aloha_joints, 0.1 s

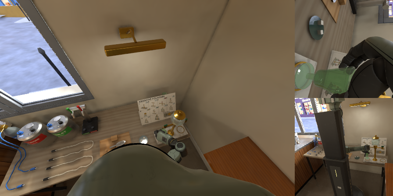R joints 70 -11 101 55 -87 -147, 371 -253 157, 60 -36 -71, 51 86 -1, 55, tips 19 17 148, 30 90 150, 8 93 150, -14 51 67. Torso joints 826. Base. Head -18 50. Camera 103 -24 1042, 61 -20 -77, -31 -95 0
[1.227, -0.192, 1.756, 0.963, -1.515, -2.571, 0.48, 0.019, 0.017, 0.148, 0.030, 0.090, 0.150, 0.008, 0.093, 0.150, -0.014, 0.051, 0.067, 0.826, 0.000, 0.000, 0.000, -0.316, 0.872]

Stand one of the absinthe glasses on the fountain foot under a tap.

[1.184, -0.168, 1.700, 0.958, -1.465, -2.568, 0.35, 0.020, 0.030, 0.147, 0.030, 0.083, 0.149, 0.007, 0.086, 0.149, -0.014, 0.051, 0.067, 0.826, 0.000, 0.000, 0.000, -0.317, 0.874]
